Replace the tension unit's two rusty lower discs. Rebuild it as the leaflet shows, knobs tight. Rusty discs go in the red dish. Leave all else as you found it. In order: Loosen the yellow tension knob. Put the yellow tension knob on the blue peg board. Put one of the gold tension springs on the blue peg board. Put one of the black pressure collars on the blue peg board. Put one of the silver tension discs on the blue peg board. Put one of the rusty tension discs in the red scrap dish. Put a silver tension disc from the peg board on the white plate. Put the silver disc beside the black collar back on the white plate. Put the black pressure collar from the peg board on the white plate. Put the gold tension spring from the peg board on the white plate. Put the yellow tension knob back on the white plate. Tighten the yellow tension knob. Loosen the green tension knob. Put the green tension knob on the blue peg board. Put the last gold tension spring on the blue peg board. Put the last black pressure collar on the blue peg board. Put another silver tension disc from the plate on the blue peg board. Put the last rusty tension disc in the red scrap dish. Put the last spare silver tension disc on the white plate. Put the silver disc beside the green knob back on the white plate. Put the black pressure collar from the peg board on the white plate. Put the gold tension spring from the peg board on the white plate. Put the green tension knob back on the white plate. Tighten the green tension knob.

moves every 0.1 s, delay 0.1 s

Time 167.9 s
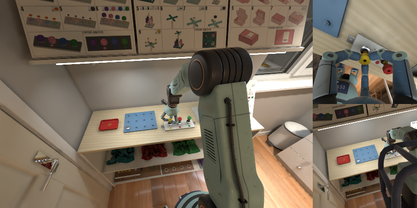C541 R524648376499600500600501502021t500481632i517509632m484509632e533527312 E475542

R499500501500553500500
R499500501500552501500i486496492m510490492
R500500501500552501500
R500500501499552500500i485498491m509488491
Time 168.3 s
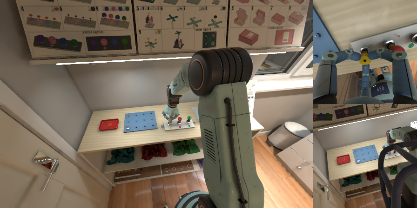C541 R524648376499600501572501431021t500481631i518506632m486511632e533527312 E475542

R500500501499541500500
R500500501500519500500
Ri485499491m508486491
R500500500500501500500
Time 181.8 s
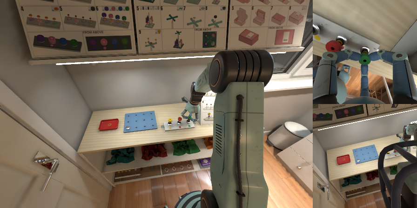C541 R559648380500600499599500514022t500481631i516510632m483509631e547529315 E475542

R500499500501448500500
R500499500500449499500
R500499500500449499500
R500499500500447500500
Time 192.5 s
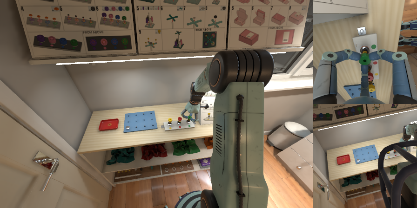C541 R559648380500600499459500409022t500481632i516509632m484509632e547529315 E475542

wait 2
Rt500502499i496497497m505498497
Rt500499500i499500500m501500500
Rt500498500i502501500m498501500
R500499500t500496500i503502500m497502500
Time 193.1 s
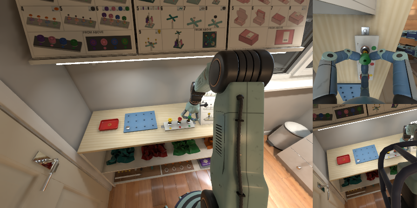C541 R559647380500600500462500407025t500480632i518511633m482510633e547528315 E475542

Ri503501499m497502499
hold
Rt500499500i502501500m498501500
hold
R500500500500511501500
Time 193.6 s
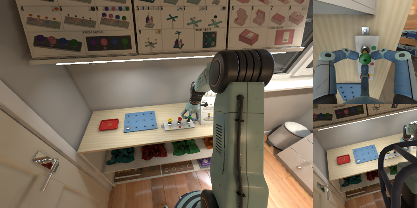C541 R559647380500600500462500407032t500476632i521512633m479512632e547528315 E475542

R500501500500532501500
R500501500500547500500t500499501
R500500500500551500500
R500500500500551500500
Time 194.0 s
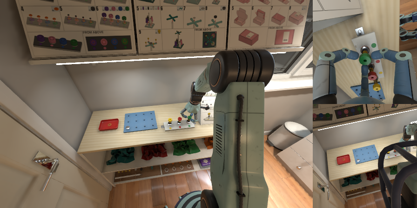C541 R559648380500600500428500431033t500476632i521512633m479512632e547528315 E475542

R500501500500553500500
R500501500500553500500
R500500500500551500500
R500500500500551500500
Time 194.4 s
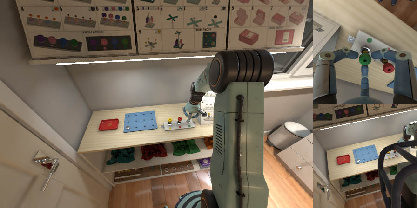C541 R559648380500600500400500502033t500475633i521512633m479512632e547528315 E475542

R500500500500551501500
R500500500500552501500
R500500500500551500500
R500500500500551500500
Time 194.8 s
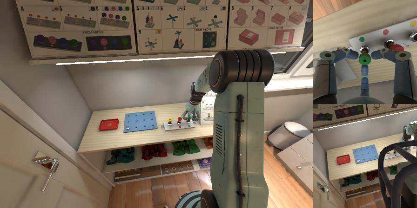C541 R559648380500600500430500572033t500475633i521512633m479512632e547528315 E475542

R500500500500551500500
R500500500500552501500
R500500500500553501500
R500500500500552500500
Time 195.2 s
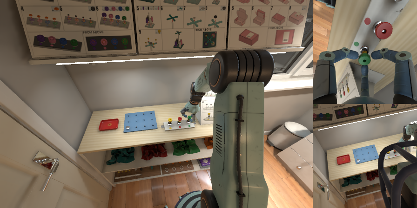C541 R559648380500600500501500600033t500475633i521512633m479512632e547529315 E475542

R500500500500552500500
R500500500500552500500
R500500500500552500500
R500500500500552500500
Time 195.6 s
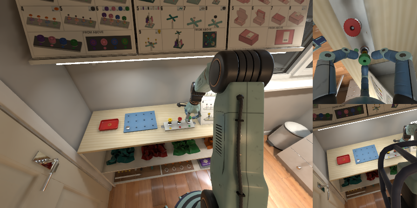C541 R559648380500600500571500571033t500475633i521512633m479512632e547529315 E475542

R500500500500552500500
R500500500500552500500
R500500500501552500500
R500499500501551500500
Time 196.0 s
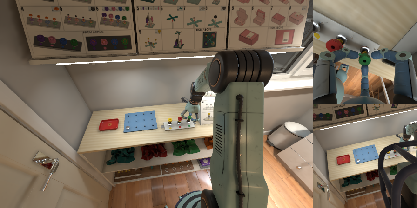C541 R559648380500600499600500499033t500475633i521512633m479512632e547529315 E475542

R500499500500552501500
R500500500500552501500
R500501500500551500500
R500500500500551500500
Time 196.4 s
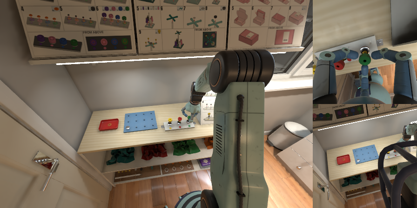C541 R559648380500600500571500429033t500475633i521512633m479512632e547528315 E475542

R499500500500551500500
R500500500500540500500
R500500500500520500500
hold
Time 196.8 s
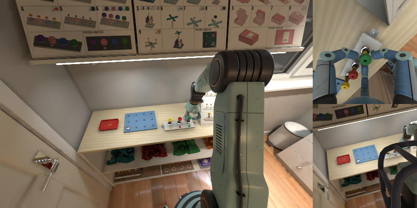C541 R559648380500600500508500400033t500475633i521512633m479512632e547528315 E475542

hold
Rt500506500i496498500m504498500
hold
Ri496497500m504498500
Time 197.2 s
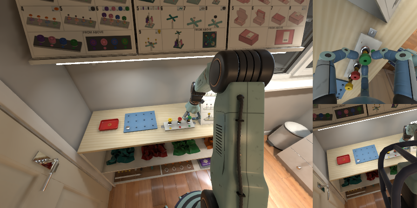C541 R559648380500600500503500400031t500477633i521512633m480512632e547528315 E475542

Rt500504500i496497500m504498500
Rt500500499i498499499m501499499
Rt500502497i495497496m505497497
Rt500504496i492496494m508496495
Rt500506496i491495494m509495494
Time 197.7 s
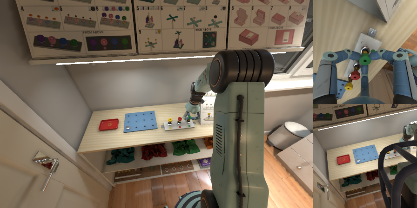C541 R559648380500600500503500400023t500481632i517510632m483510632e547528315 E475542

R500500500500496500500t500505497m508496495
R500499500500478500500
R500499500500459500500
R500499500500450500500
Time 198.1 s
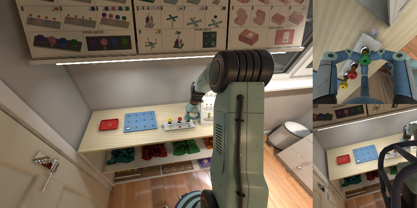C541 R559648380500600500526500403022t500481632i517510632m483509632e547528315 E475542

R500499500500449500500
R500499500500447499500
R500499500500448499500
R500499500500448500500
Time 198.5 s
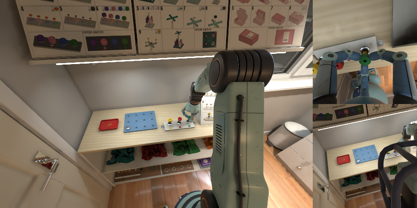C541 R559648380500600500586500449022t500481632i517510632m483509632e547528315 E475542

R500499500500448500500
R500499500500448500500
R500499500500449500500
R500499501500448500500
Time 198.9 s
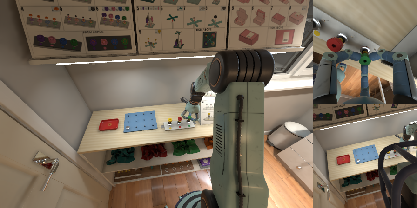C541 R559648380500600500597500523022t500481632i517510632m483509632e547528315 E475542

R500499501500447500500
R500499500500449500500
R500499500500449500500
R500499500500447500500
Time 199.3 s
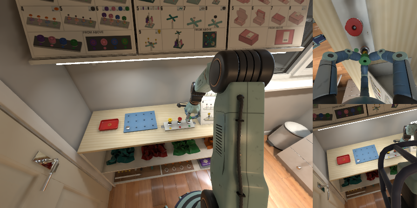C541 R559648380500600500544500590022t500481632i516509632m483509632e547528315 E475542

R500499501500447500500
R500499501500449499500
R500499500500449499500i493495496m509497495
R500499500500447500500
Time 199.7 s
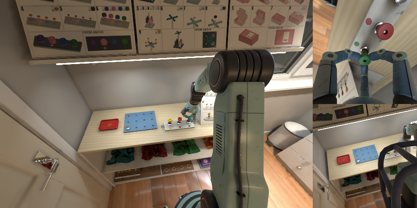C541 R559648380500600500477500597022t500481632i516509632m483509632e547528315 E475542

R500499501500448500500
R500499500500449500500
R500499500500448500500
R500499500500447499500
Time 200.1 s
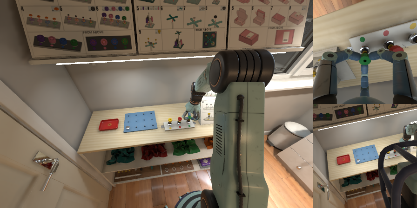C541 R559648380500600500415500553022t500481632i517509632m484509632e547528315 E475542

R500499500500447499500
R500499500500448500500
R500499500500448500500
R500499500500448500500
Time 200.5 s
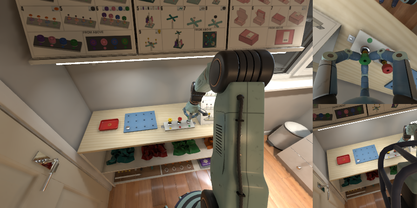C541 R559648380500600500403500477022t500481632i517509632m484509632e547528315 E475542

R500499500500449500500
R500499500500449500500
R500499500501452500500
R500499500501470500500
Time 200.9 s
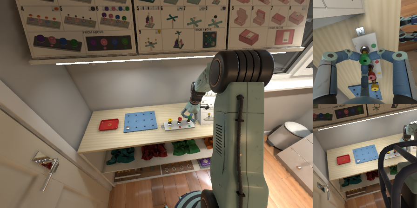C541 R559647380500600500454500411022t500481632i517509632m484509632e547528315 E475542

R500499500500490500500t500504498i492496494
hold
hold
hold
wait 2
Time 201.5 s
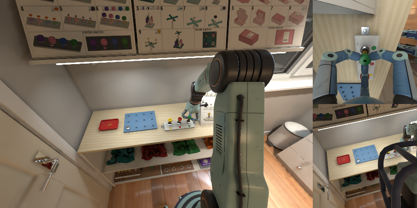C541 R559647380500600500462500407022t500481632i517509632m484509632e547528315 E475542

R500498500
Rm507495495
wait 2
Rt500502499i496498498m504498498
Rt500501500i499500500m501500500
Rt500498500i502501500m498501500
Rt500496499i503502499m497502499
Rt500496499
R500500500
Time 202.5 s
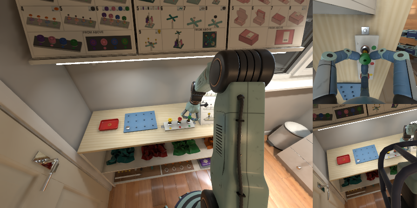C541 R559647380500600500462500407027t500479632i519510632m482510632e547528315 E475542

Ri501501501m498501501
Rt500499501
R500500500500512500500m499501501
R500500500500532500500i500501500
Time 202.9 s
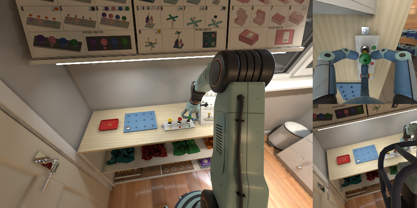C541 R559647380500600500460500408032t500476632i521512632m479511632e547528315 E475542

R500501500500546500500
R500501500500552500500
R500501500500553500500
R500500500500552500500
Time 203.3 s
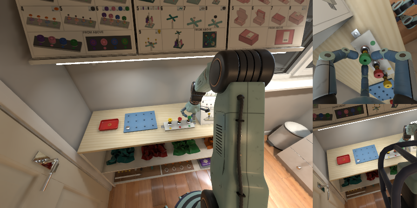C541 R559647380500600500407500463033t500475633i521512632m479512633e547528315 E475542

R500500500500552500500
R500500500500551500500
R500500500500552501500
R500500500500551501500
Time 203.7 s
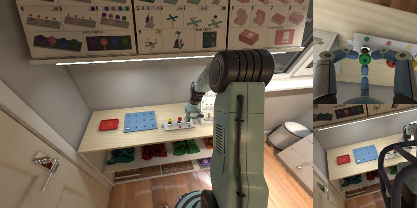C541 R559647380500600500405500531033t500475633i521512632m479512633e547528315 E475542

R500500500500551500500
R500500500500552500500
R500500500500553501500
R500500500500553501500
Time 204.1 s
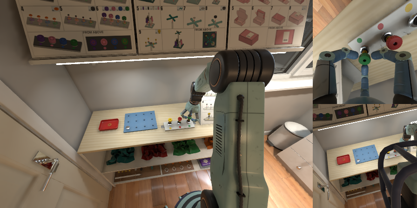C541 R559647380500600500463500593033t500475633i521512632m479512633e547528315 E475542

R500500500500551500500
R500500500500552500500
R500500500500552500500
R500500500500553501500
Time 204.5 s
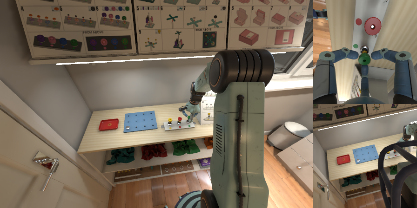C541 R559647380500600500529500596033t500475633i521512632m479512633e547528315 E475542

R500500500500552501500
R500500500500552500500
R500500500500552500500
R500500500500552500500
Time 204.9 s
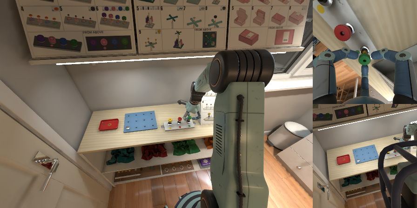C541 R559647380500600500589500546033t500475633i521512632m479512633e547528315 E475542

R500500500500551500500
R500500500500551500500
R500500500500552500500
R500500500500553500500
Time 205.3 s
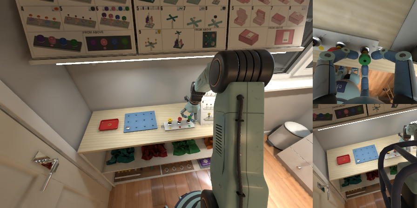C541 R559647380500600500596500471033t500475633i521512632m479512633e547528315 E475542

R500500500500552500500
R500500500500551500500
R500500500500552500500
R500500500500553500500
